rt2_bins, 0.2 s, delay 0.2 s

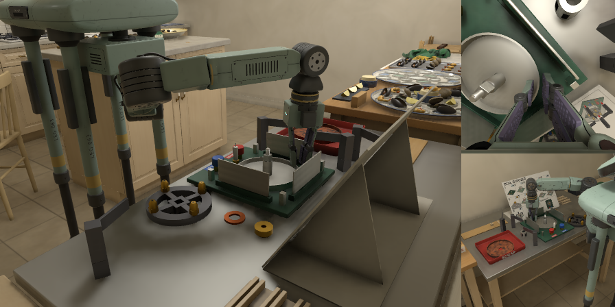R 699 102 60, -2 -2 -100, 66 75 -3, 15. Base. Camera 1114 -643 445, -60 70 -40, 76 64 -2

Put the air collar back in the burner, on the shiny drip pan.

0 123 138 161 128 128 128 223 128 128 128
